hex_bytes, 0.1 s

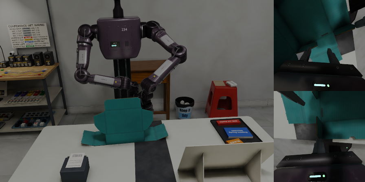R -10 768 1436, 21 97 -8, -97 21 -9, 0. L 28 763 1288, -2 100 8, 43 -6 90, 55. Base. Camera 846, -2 38 92, 100 4 0

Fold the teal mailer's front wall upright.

8987F87F480C8F5804FEE8008008008008008007E8800800800
